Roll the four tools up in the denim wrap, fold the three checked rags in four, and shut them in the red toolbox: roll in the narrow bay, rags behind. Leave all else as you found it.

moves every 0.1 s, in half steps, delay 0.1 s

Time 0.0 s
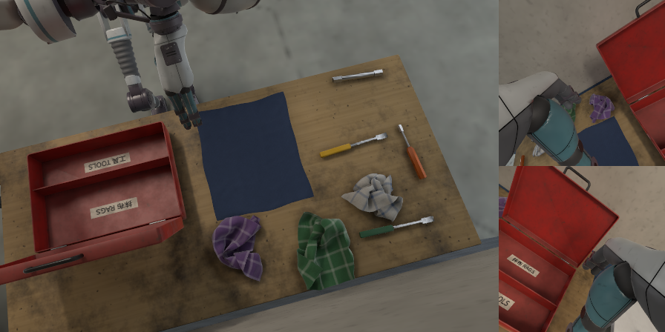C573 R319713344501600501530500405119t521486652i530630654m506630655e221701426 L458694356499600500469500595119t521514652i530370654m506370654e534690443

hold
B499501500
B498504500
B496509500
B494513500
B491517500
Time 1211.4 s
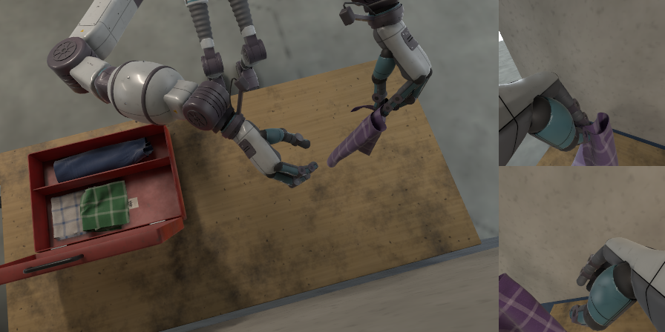C573 R530704323588547512515496401037t521530653i530587654m506587654e380716392 L570681342488591460416513554000t521453654i531437655m507442653e605685471

R522528508508502481500 L502480501520492485500
R519526504507502486500e502524497 L503482499516492487500
R515518503505502489500e501514498 L504488501512494489500
R511510505503502492500 L503492502509496494500
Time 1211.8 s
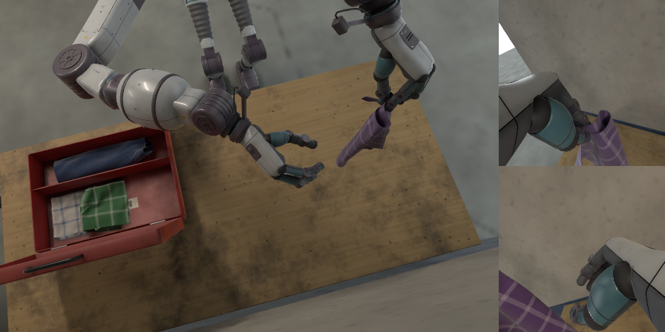C573 R535709324592536513514500401037t521530653i530587654m506587654e380723391 L571677342499596473415513551000t521453654i531437655m507442653e596678465

R505504503
hold
hold
hold
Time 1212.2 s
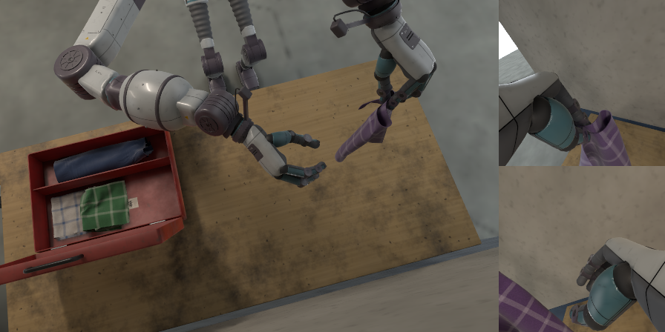C573 R536710325593534512513500401037t521530653i530587654m506587654e380724391 L572677343501597475415513550000t521453654i531437655m507442653e594676464

hold
hold
hold
hold
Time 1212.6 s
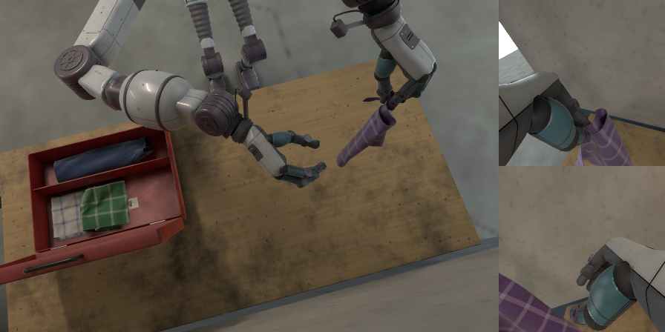C573 R536710325593534512513500401037t521530653i530587654m506587654e380724391 L572677343501597475415513550000t521453654i531437655m507442653e594676464

hold
hold
hold
hold
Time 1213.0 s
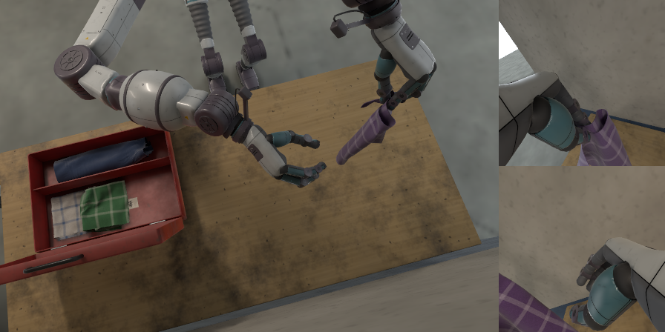C573 R536710325593534512513500401037t521530653i530587654m506587654e380724391 L572677343501597475415513550000t521453654i531437655m507442653e594676464

hold
hold
hold
hold
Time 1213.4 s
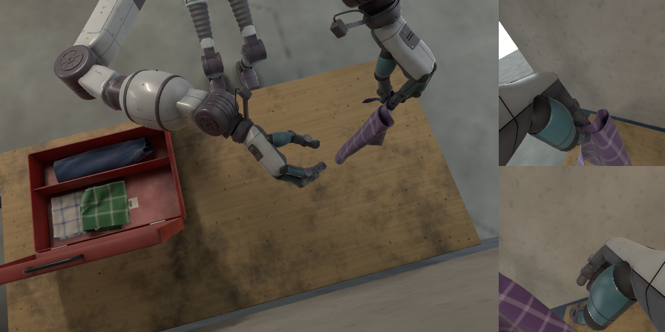C573 R536710325593534512513500401037t521530653i530587654m506587654e380724391 L572677343501597475415513550000t521453654i531437655m507442653e594676464

hold
hold
hold
hold
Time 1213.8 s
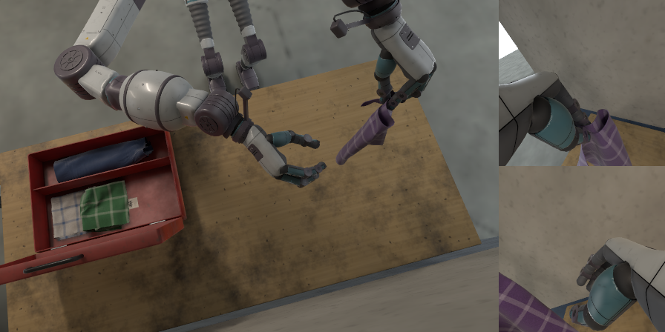C573 R536710325593534512513500401037t521530653i530587654m506587654e380724391 L572677343501597475415513550000t521453654i531437655m507442653e594676464

hold
hold
hold
hold
